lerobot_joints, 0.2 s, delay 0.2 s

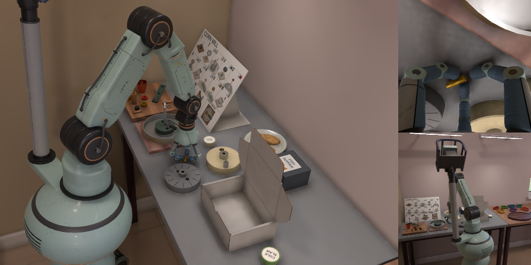R joints 1 28 127 0 19 20, 368 -6 -1, 0 0 -100, 94 -34 0, 20, tips 0 -18 132, 16 9 132, -16 9 132. Torso joints 292. Base. Camera -474 -962 1082, 55 58 -60, 74 -67 3
{"j1.pos": 0.7, "j2.pos": 27.7, "j3.pos": 127.0, "j4.pos": -0.2, "j5.pos": 18.7, "j6.pos": 19.6, "grip.pos": 14, "thumb_x.pos": 0.0, "thumb_y.pos": -18.1, "thumb_z.pos": 132.2, "index_x.pos": 15.7, "index_y.pos": 8.6, "index_z.pos": 132.1, "middle_x.pos": -16.1, "middle_y.pos": 9.1, "middle_z.pos": 132.1, "t1.pos": 291.6, "forward.pos": 0.0, "left.pos": 0.0, "turn_left.pos": 0.0}

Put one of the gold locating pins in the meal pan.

{"j1.pos": 0.7, "j2.pos": 27.8, "j3.pos": 126.9, "j4.pos": -0.3, "j5.pos": 18.6, "j6.pos": 19.6, "grip.pos": 8, "thumb_x.pos": 0.0, "thumb_y.pos": -13.2, "thumb_z.pos": 132.2, "index_x.pos": 10.5, "index_y.pos": 5.9, "index_z.pos": 132.6, "middle_x.pos": -12.1, "middle_y.pos": 7.1, "middle_z.pos": 132.1, "t1.pos": 291.5, "forward.pos": 0.0, "left.pos": 0.0, "turn_left.pos": 0.0}
